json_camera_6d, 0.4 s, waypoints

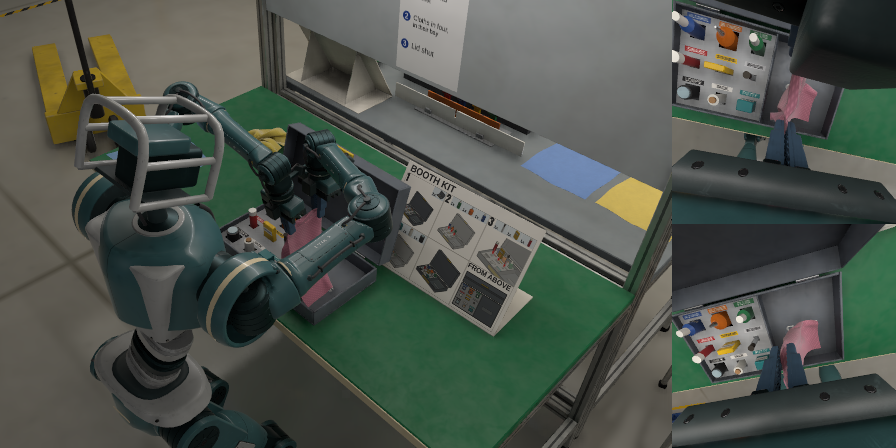R -46 -34 1708, -4 76 65, 70 48 -53, 10. L -117 11 1655, 11 66 74, 71 47 -53, 3. Base. Camera 2094, 1 -76 -65
{"right": {"position": [-0.046, -0.034, 1.708], "rotation": [0.717, -0.429, 0.550, 0.696, 0.484, -0.530], "gripper": 0.010}, "left": {"position": [-0.117, 0.011, 1.655], "rotation": [0.696, -0.586, 0.414, 0.708, 0.469, -0.527], "gripper": 0.003}, "base": [0.000, 0.000, 0.000]}

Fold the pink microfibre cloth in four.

{"right": {"position": [-0.050, -0.035, 1.713], "rotation": [0.717, -0.430, 0.549, 0.696, 0.484, -0.530], "gripper": 0.008}, "left": {"position": [-0.121, 0.011, 1.661], "rotation": [0.696, -0.586, 0.415, 0.709, 0.469, -0.527], "gripper": 0.003}, "base": [0.000, 0.000, 0.000]}
